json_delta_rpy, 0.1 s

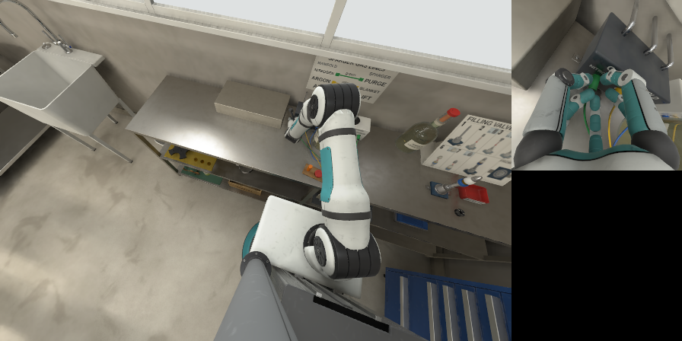R 736 190 70, 82 -3 -57, -21 -94 -25, 26, tips 0 -24 147, 22 -7 146, 14 19 147, -12 12 141, -10 -4 139. Base. Camera 0 208 908, 38 13 -92, 33 -94 0

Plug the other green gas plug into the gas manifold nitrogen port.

{"arm": {"position": {"x": -4.0, "y": 0.6, "z": -0.6}, "grip": 0.19, "index": {"index_x": 1.3, "index_y": 0.0, "index_z": -0.1}, "ring": {"ring_x": -0.1, "ring_y": 2.2, "ring_z": 1.7}, "little": {"little_x": -4.4, "little_y": -1.3, "little_z": 2.3}}}
